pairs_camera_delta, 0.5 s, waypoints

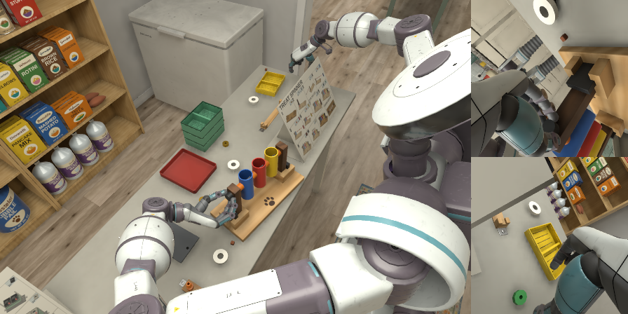R 348 -471 1673, 15 42 89, -99 10 12, 47, tips 22 12 153, 21 104 155, 8 54 93. L -29 146 1095, 69 -57 44, -65 -76 4, 18, tips 21 -36 153, 34 -73 154, 9 -75 154. Base. Camera 1907, -6 -65 -76

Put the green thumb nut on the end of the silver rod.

R: position x=+16 y=+33 z=+53 rotation rx=-14.0 ry=+4.6 rz=+16.4 grip=+1 thumb thumb_x=+0 thumb_y=+1 thumb_z=+0 index index_x=+0 index_y=+1 index_z=+0 middle middle_x=+0 middle_y=+0 middle_z=+0 | L: position x=+0 y=-1 z=+0 grip=-14 thumb thumb_x=+2 thumb_y=-21 thumb_z=-6 index index_x=-2 index_y=+9 index_z=-3 middle middle_x=-1 middle_y=+11 middle_z=-5 | base forward=+0 left=+0 turn_left=+0.0
